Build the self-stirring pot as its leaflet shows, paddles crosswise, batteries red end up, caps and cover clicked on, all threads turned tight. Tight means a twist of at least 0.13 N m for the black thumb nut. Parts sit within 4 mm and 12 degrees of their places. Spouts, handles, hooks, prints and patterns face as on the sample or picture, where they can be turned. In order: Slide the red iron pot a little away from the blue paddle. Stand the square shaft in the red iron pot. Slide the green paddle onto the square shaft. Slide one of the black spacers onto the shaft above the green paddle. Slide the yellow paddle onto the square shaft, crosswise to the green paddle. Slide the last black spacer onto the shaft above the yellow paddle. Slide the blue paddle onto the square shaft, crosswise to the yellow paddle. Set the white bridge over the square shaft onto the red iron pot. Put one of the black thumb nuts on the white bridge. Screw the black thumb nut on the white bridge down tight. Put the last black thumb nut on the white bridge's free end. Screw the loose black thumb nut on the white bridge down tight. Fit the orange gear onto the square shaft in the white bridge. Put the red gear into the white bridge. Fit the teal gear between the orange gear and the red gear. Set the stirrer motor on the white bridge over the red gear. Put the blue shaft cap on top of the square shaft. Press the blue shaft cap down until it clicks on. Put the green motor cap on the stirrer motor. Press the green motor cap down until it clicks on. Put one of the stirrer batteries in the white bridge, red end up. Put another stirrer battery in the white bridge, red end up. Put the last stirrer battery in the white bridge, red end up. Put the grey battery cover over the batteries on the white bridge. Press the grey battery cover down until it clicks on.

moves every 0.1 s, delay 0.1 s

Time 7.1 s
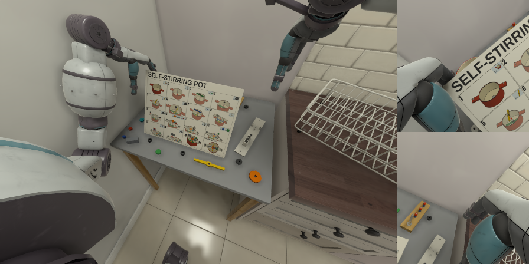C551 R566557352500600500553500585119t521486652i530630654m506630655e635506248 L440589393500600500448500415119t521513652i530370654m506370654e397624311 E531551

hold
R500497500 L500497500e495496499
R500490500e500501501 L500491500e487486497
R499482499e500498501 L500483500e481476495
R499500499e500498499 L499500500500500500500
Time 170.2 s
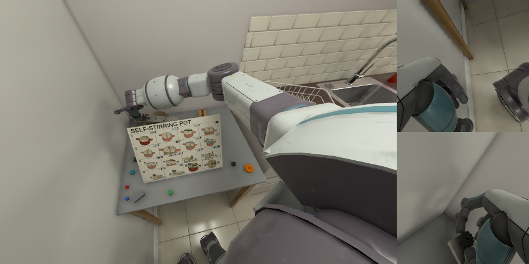C551 R402663411497600503449496586004t510540633i540573635m509555588e526574369 L449745204527589464553455428030t521467653i530417654m506417655e478627110 E464551

Rt505505499
Rt505504499i496497499
Rt506503498i496498498
Rt507503498i495498498
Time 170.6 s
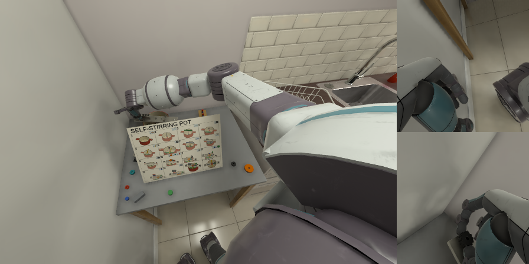C551 R402663411497600503449496586003t513541633i538572635m509555588e526574369 L449745204527589464553455428030t521467653i530417654m506417655e478627110 E464551

Rt508503498i494498498
Rt509503498i494497498
Rt509504498i494497498
Rt508505498i496496498
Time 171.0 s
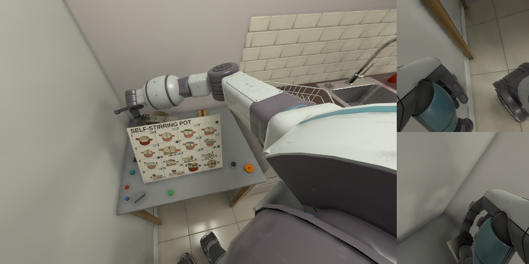C551 R402663411497600503449496586008t520537633i530576636m509555588e526574369 L449745204527589464553455428030t521467653i530417654m506417655e478627110 E464551

Rt506505497
Rt502499499i498501500
Rt501498499i499505500
Rt500498499
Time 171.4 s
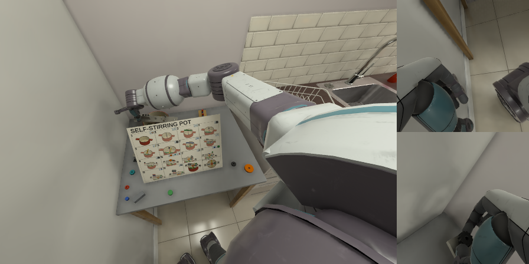C551 R402663411497600503449496586011t526536633i526578636m509555588e526574369 L449745204527589464553455428030t521467653i530417654m506417655e478627110 E464551

Rt495499499i505502499
Rt488501500i510498499
Rt485504501i514495500
Rt488505500i510494500
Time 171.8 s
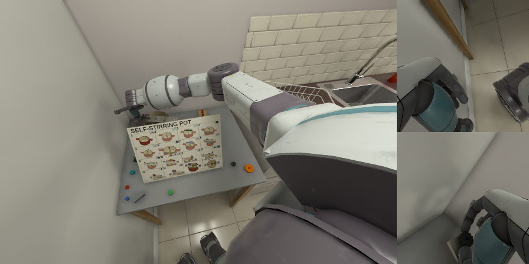C551 R402663411497600503449496586012t517535632i534580635m509555588e526574369 L449745204527589464553455428030t521467653i530417654m506417655e478627110 E464551

Rt495506500i504494500
Rt501507499i498493499
Rt504508498i495493498
Rt505506499
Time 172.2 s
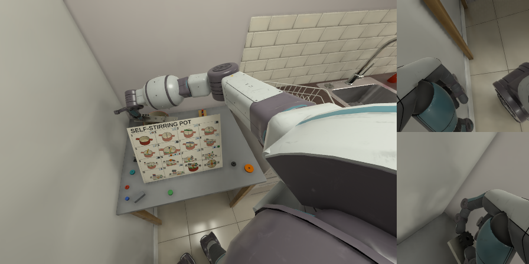C551 R402663411497600503449496586002t511541633i540572635m509555588e526574369 L449745204527589464553455428030t521467653i530417654m506417655e478627110 E464551

Rt505504499
Rt505503498i496497498
Rt507503498i495498498
Rt508503498i494498498
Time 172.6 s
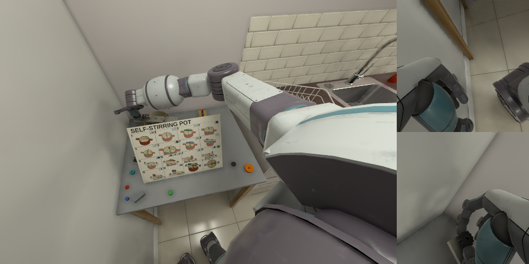C551 R402663411497600503449496586004t513540633i537573635m509555588e526574369 L449745204527589464553455428030t521467653i530417654m506417655e478627110 E464551

Rt509503498i494498498
Rt509504498i494497498
Rt508505498i495496498
hold
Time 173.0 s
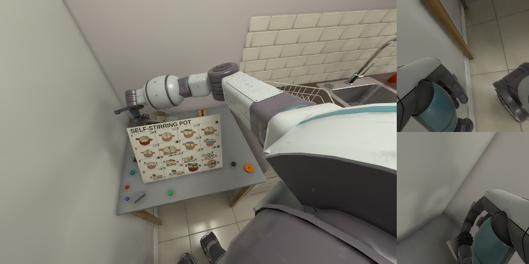C551 R402663411497600503449496586008t522537633i529577636m509555588e526574369 L449745204527589464553455428030t521467653i530417654m506417655e478627110 E464551

Rt502500499i498500499
Rt502499499i499504500
Rt501498499i499505500
Rt497498499i502503499
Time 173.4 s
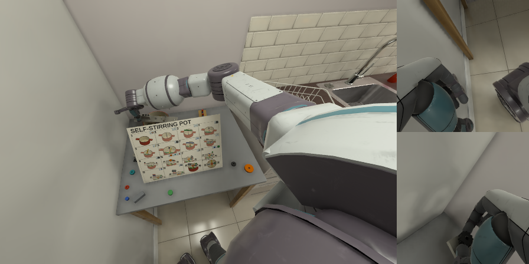C551 R402663411497600503449496586011t526536633i526579635m509555588e526574369 L449745204527589464553455428030t521467653i530417654m506417655e478627110 E464551

Rt491500500i508500500
Rt485502500i513496500
Rt486505500i512494500
Rt492505500i506494500
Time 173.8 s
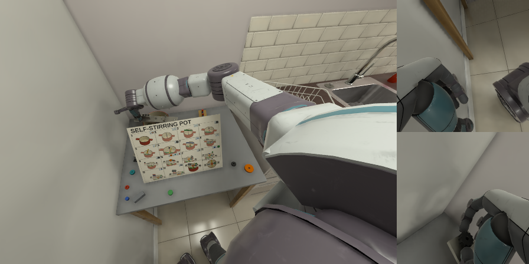C551 R402663411497600503449496586011t513536633i537579635m509555588e526574369 L449745204527589464553455428030t521467653i530417654m506417655e478627110 E464551

Rt500506500i501493499
Rt504508499i497492498
Rt505508498i496493498
Rt504505499i496496499
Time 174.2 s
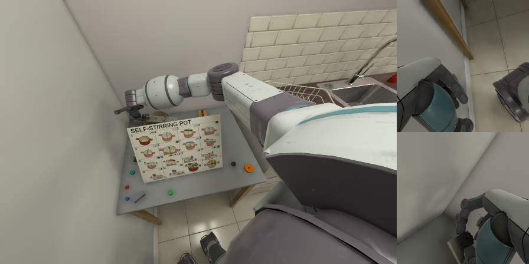C551 R402663411497600503449496586002t511541633i540571635m509555588e526574369 L449745204527589464553455428030t521467653i530417654m506417655e478627110 E464551

Rt505504498i496497498
Rt506503498i495498498
Rt507503498i494498498
Rt509503498i494498498
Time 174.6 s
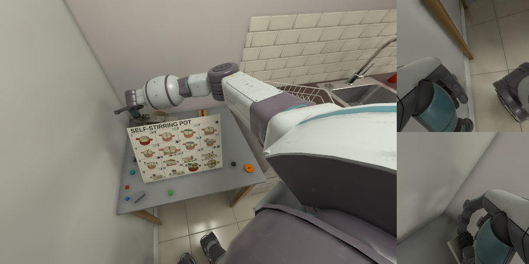C551 R402663411497600503449496586004t514539633i536573635m509555588e526574369 L449745204527589464553455428030t521467653i530417654m506417655e478627110 E464551

Rt509504498i494497498
Rt508505497i494496497
Rt507505497
Ri498495498
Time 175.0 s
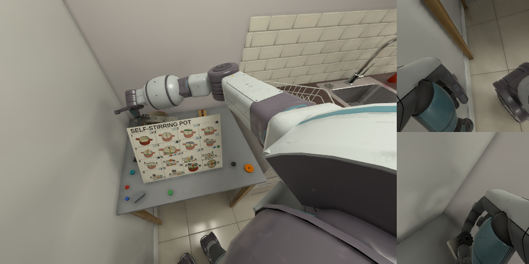C551 R402663411497600503449496586009t523537633i527577635m509555588e526574369 L449745204527589464553455428030t521467653i530417654m506417655e478627110 E464551

Rt502499500i499502500
Rt501497500i500505500
Rt499498499
Rt494499499i506501499
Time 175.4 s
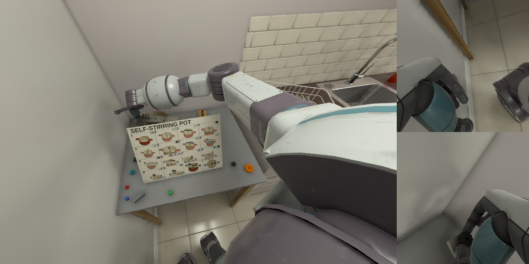C551 R402663411497600503449496586013t526535633i526580635m509555588e526574369 L449745204527589464553455428030t521467653i530417654m506417655e478627110 E464551

Rt487502500i511497500
Rt485504500i514494500
Rt489505500i509494500
Rt496506500i502494499
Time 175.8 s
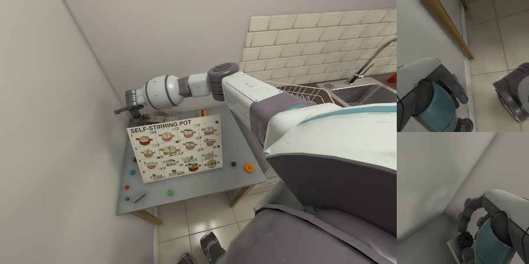C551 R402663411497600503449496586009t511537632i540577635m509555588e526574369 L449745204527589464553455428030t521467653i530417654m506417655e478627110 E464551

Rt502507499i497493498
Rt504508498i495493498
Rt505505499
Rt505504499i497497499
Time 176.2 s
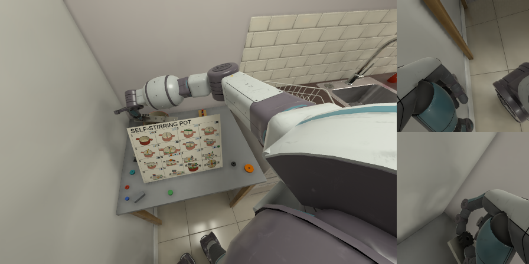C551 R402663411497600503449496586001t511541633i539571635m509555588e526574369 L449745204527589464553455428030t521467653i530417654m506417655e478627110 E464551

Rt506503498i496497498
Rt507503498i495498498
Rt508503498i494498498
Rt509503498i494498498
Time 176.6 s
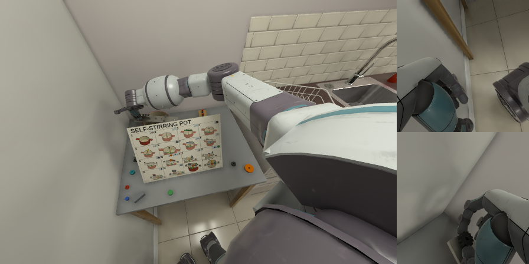C551 R402663411497600503449496586005t515539633i535574635m509555588e526574369 L449745204527589464553455428030t521467653i530417654m506417655e478627110 E464551

Rt509504498i494497498
Rt508505498i495496498
Rt506505498
Rt502500499i498501500
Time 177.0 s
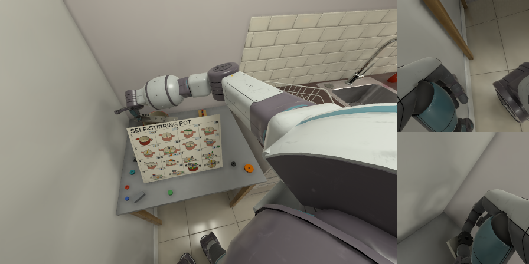C551 R402663411497600503449496586009t524537633i527577635m509555588e526574369 L449745204527589464553455428030t521467653i530417654m506417655e478627110 E464551

Rt501498499i499504500
Rt500498499i499504500
Rt496499499i503502499
Rt490501500i510499500
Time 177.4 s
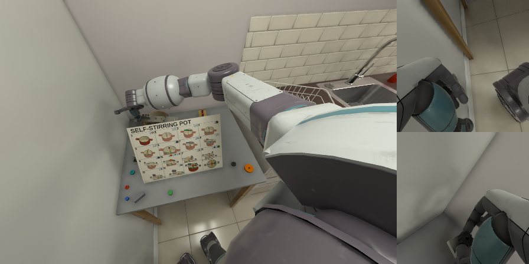C551 R402663411497600503449496586013t526534632i526581635m509555588e526574369 L449745204527589464553455428030t521467653i530417654m506417655e478627110 E464551

Rt485503500i514496500
Rt486505500i511494500
Rt494505500i505494499
Rt501506500i499493499
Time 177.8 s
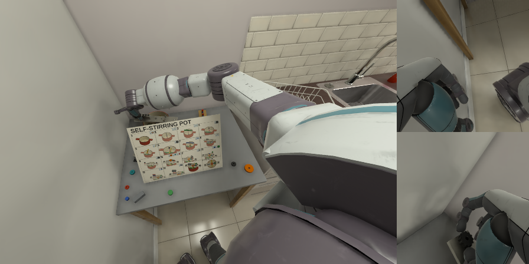C551 R402663411497600503449496586007t510538633i541576635m509555588e526574369 L449745204527589464553455428030t521467653i530417654m506417655e478627110 E464551

Rt504508499i496493499
Rt505506499i496494499
Ri496496498
Rt505504498i496497498
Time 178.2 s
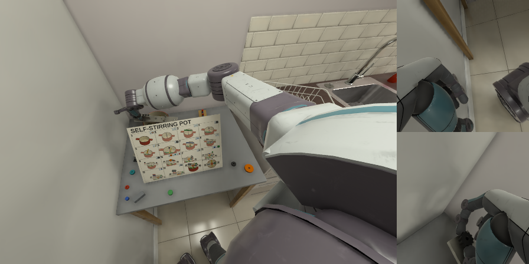C551 R402663411497600503449496586002t512541633i539571635m509555588e526574369 L449745204527589464553455428030t521467653i530417654m506417655e478627110 E464551

Rt506503498i495498498
Rt508502498i495498498
Rt509503498i494498498
Rt509504498i494497498
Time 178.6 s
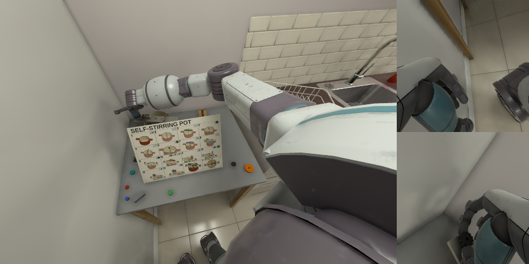C551 R402663411497600503449496586006t516538633i534575636m509555588e526574369 L449745204527589464553455428030t521467653i530417654m506417655e478627110 E464551

Rt508504498i494496498
Rt507505498
Rt504505497
Rt502503498i500498498
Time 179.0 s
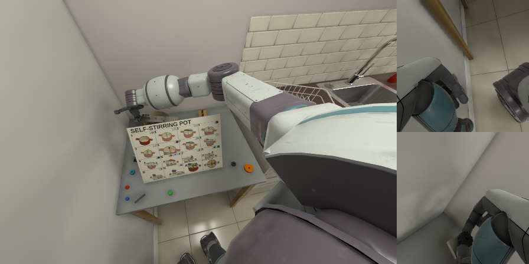C551 R402663411497600503449496586009t525536634i526577636m509555588e526574369 L449745204527589464553455428030t521467653i530417654m506417655e478627110 E464551

Rt501500499i500503499
Rt501498499i499504499
hold
Rt500499500i500502500
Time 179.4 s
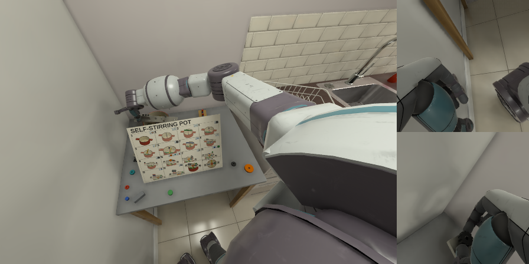C551 R402663411497600503449496586013t526535632i526580635m509555588e526574369 L449745204527589464553455428030t521467653i530417654m506417655e478627110 E464551

Rt499499500i501501500
hold
Ri499500500
Rt499500501i499501501m500499504
Rm500499505
Ri500499500
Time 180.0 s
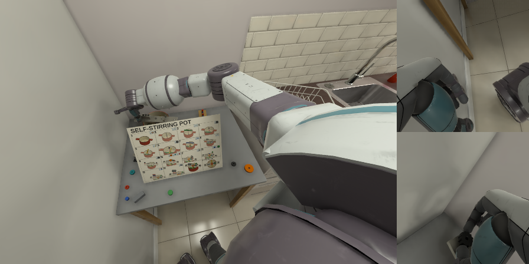C551 R402663411497600503449496586014t525533633i526582635m509554590e526574369 L449745204527589464553455428030t521467653i530417654m506417655e478627110 E464551

Rt500504500i501496500
Rt500505500i501495500
Rt500502500i501495500
Rt500499500i500499500
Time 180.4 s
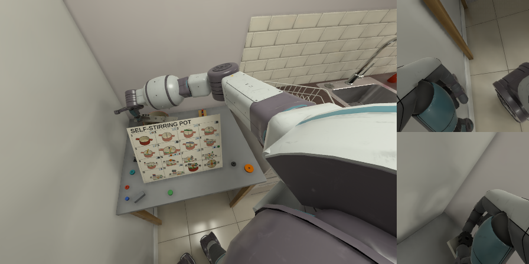C551 R402663411497600503449496586010t524536634i526579636m509554593e526574369 L449745204527589464553455428030t521467653i530417654m506417655e478627110 E464551

Rt500501499i500498499m500500499
Rt500504498i500496498m500500496
hold
Rt500505498i500496498m500500496
Rm500500496
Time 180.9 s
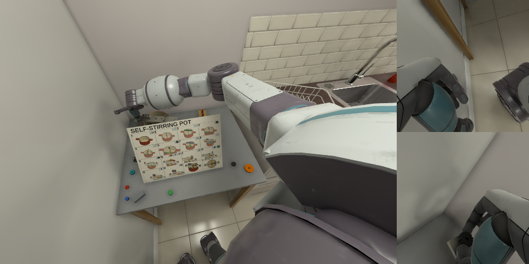C551 R402663411497600503449496586010t524536633i526578635m509554589e526574369 L449745204527589464553455428030t521467653i530417654m506417655e478627110 E464551

Ri501496499m500500496
Rt501504499m500500496
hold
Rm500500496
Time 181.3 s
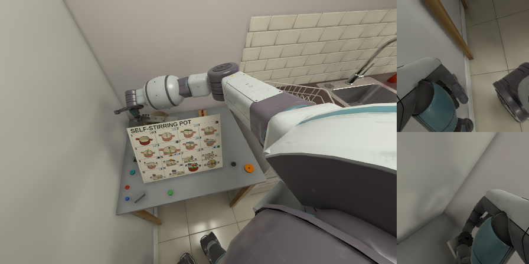C551 R402663411497600503449496586009t524536633i527577635m509554584e526574369 L449745204527589464553455428030t521467653i530417654m506417655e478627110 E464551

hold
hold
Ri500496498m500501498
hold
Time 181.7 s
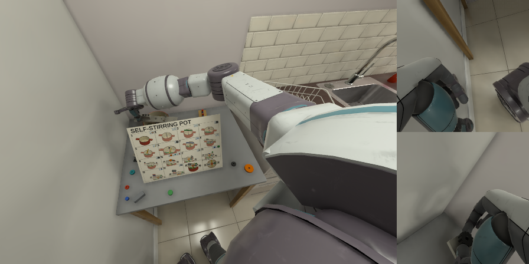C551 R402663411497600503449496586009t524536633i527577635m509554580e526574369 L449745204527589464553455428030t521467653i530417654m506417655e478627110 E464551

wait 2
Rt500503499i500497499m500500501
Rt500499500i500503500m500500503
Rt500497500i501505500
Rt496498500i505503500m500500503
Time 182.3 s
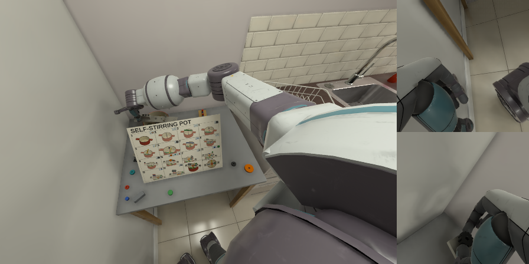C551 R402663411497600503449496586012t524535633i526579635m509555581e526574369 L449745204527589464553455428030t521467653i530417654m506417655e478627110 E464551

Rt490500500i510499500m500500503
Rt486503500i513495500
Rt488505500i510495500m500500502
Rt495506500i504494500m500500502
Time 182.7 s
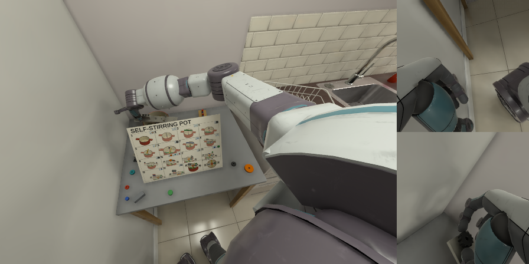C551 R402663411497600503449496586010t512536633i539578636m509555584e526574369 L449745204527589464553455428030t521467653i530417654m506417655e478627110 E464551

Rt501507500i498493499
Rt504508499i496492498
Rt505506499i496495498m500500501
Rt504504499
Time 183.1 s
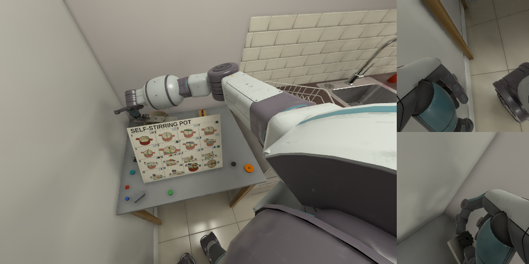C551 R402663411497600503449496586001t511541633i539571635m509555586e526574369 L449745204527589464553455428030t521467653i530417654m506417655e478627110 E464551

Rt505503498i496498498m500500501
Rt506502498i495498498
Rt507502498i494498498
Rt508502498i494498498
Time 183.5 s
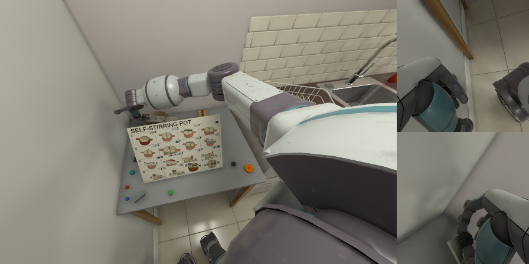C551 R402663411497600503449496586005t515539633i536574635m509555587e526574369 L449745204527589464553455428030t521467653i530417654m506417655e478627110 E464551

Rt508503498i494498498
Rt508504498i495497498
Rt506504498m500500501
Rt503499500i498500500
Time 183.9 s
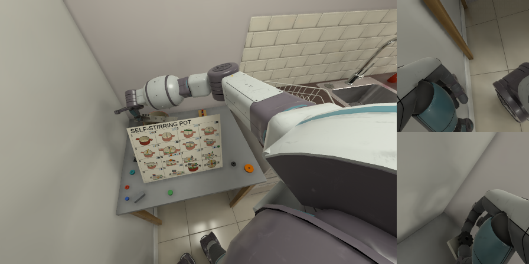C551 R402663411497600503449496586009t523537633i528577635m509555587e526574369 L449745204527589464553455428030t521467653i530417654m506417655e478627110 E464551

Rt501498500i499503500
Rt501497500i500505500
Rt498498499i503503499
Rt492500500i508500500
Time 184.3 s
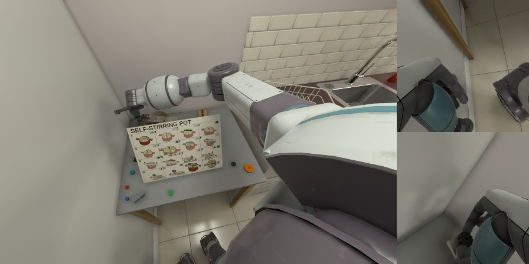C551 R402663411497600503449496586014t524534633i527581635m509555588e526574369 L449745204527589464553455428030t521467653i530417654m506417655e478627110 E464551

Rt487502500i512496500
Rt486504500i511494500
Rt492505500i506494500
Rt499506499i500494499
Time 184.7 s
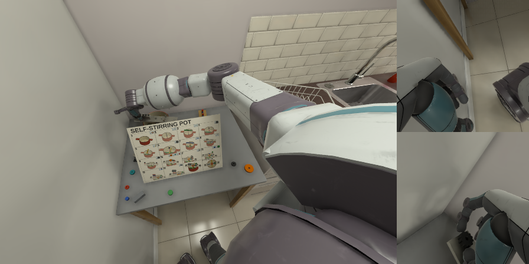C551 R402663411497600503449496586009t510537633i541577635m509555588e526574369 L449745204527589464553455428030t521467653i530417654m506417655e478627110 E464551

Rt503508499i496493498
Rt505508499i496493498
Rt505505499i497496499
Rt505504499i497497499
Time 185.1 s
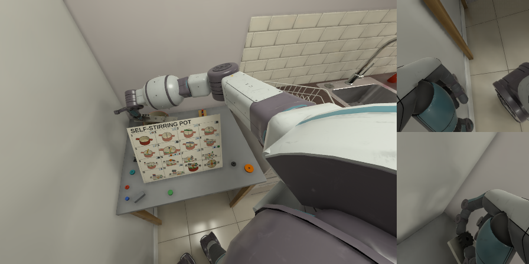C551 R402663411497600503449496586002t511541633i539571635m509555588e526574369 L449745204527589464553455428030t521467653i530417654m506417655e478627110 E464551

Rt506503498i496498498
Rt507502498i495498498
Rt508502498i494498498
Rt508503498i494498498
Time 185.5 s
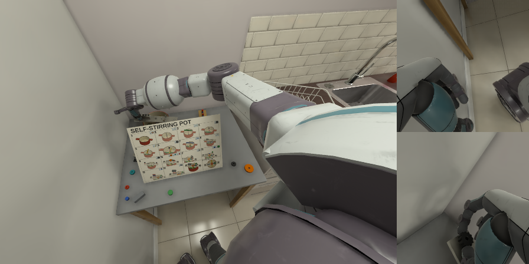C551 R402663411497600503449496586006t516538633i535574635m509555588e526574369 L449745204527589464553455428030t521467653i530417654m506417655e478627110 E464551

Rt508504498i494497498
Rt507504498i495496498
Ri497496498
Rt501499500i498502500
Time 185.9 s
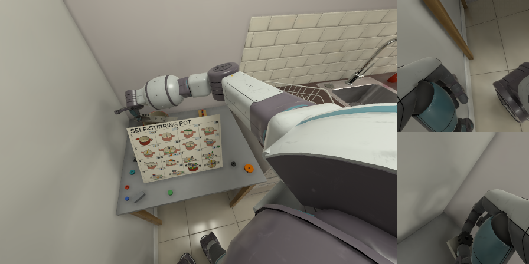C551 R402663411497600503449496586009t524537633i527577636m509555588e526574369 L449745204527589464553455428030t521467653i530417654m506417655e478627110 E464551

Rt500497500i500505500
Rt499497500i502505500
Rt494499500i506502500
Rt488501500i510498500
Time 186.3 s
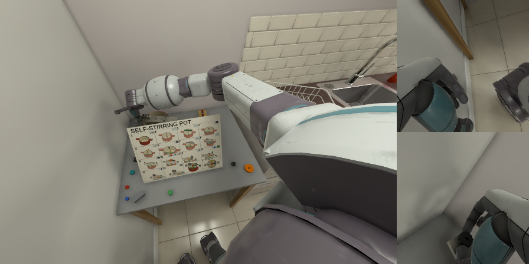C551 R402663411497600503449496586014t524534633i528582636m509555588e526574369 L449745204527589464553455428030t521467653i530417654m506417655e478627110 E464551

Rt486504500i512495500
Rt490505500i509494500
Rt496506499i503494499
Rt502507499i498493498
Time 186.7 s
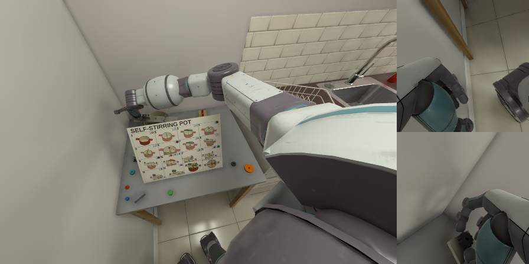C551 R402663411497600503449496586008t510538633i541576636m509555588e526574369 L449745204527589464553455428030t521467653i530417654m506417655e478627110 E464551

Rt504508499i495493498
Rt505505499
hold
Rt505503499i496497499
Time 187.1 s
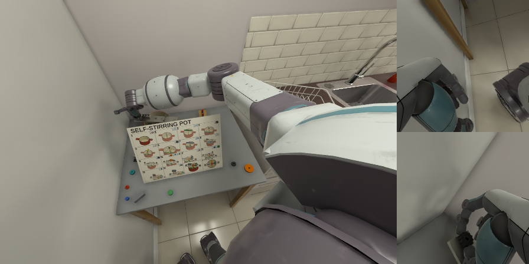C551 R402663411497600503449496586002t512541633i538572635m509555588e526574369 L449745204527589464553455428030t521467653i530417654m506417655e478627110 E464551

Rt506502498i495498498
Rt508502498i495498498
Rt508503498i494498498
Rt508503498i494497498
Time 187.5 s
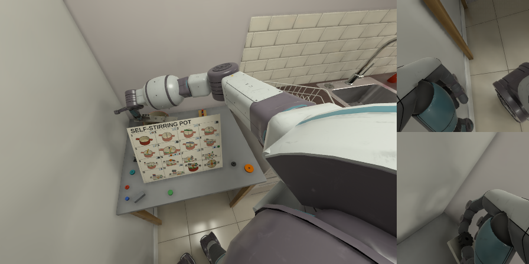C551 R402663411497600503449496586007t517538633i534575636m509555588e526574369 L449745204527589464553455428030t521467653i530417654m506417655e478627110 E464551

Rt508504498i495496498
Ri497495498
Rt502499500i498501500
Rt501498500i499504500
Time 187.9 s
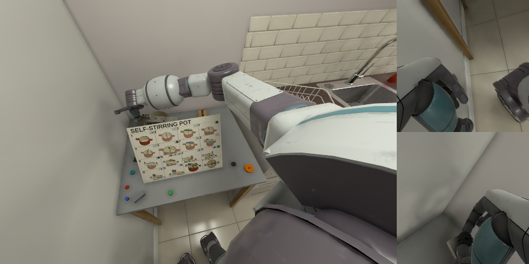C551 R402663411497600503449496586009t524536633i527577636m509555588e526574369 L449745204527589464553455428030t521467653i530417654m506417655e478627110 E464551

Rt500497499i500505499
Rt497498499i504503499
Rt491500500i509500500
Rt486503500i512496500
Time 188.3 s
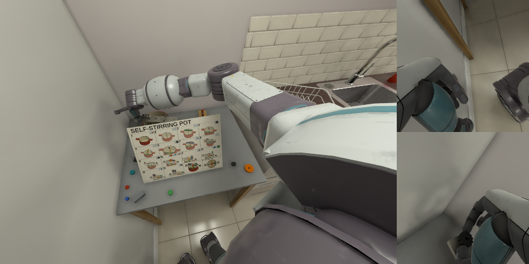C551 R402663411497600503449496586015t522533633i529582635m509555588e526574369 L449745204527589464553455428030t521467653i530417654m506417655e478627110 E464551

Rt487505500i511494500
Rt493505500i505494500
Rt500506500i499493499
Rt504508499i496492498
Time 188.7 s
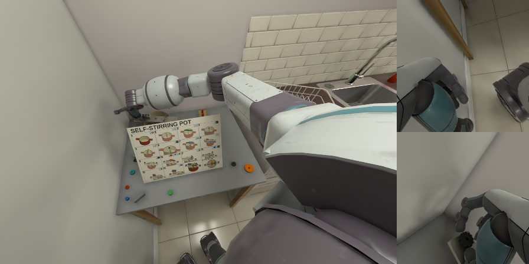C551 R402663411497600503449496586007t509538633i541575635m509555588e526574369 L449745204527589464553455428030t521467653i530417654m506417655e478627110 E464551

Rt505507499i496494499
Rt504504499
Rt505503499i497497499
Rt506503498i496498498
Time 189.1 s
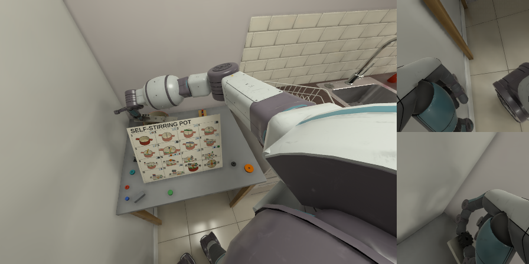C551 R402662411497600503449496586002t512541634i538572635m509555588e526574369 L449745204527589464553455428030t521467653i530417654m506417655e478627110 E464551

Rt507502498i494499498
Rt508502498i494498498
Rt508503498i494498498
Rt508504498i495497498
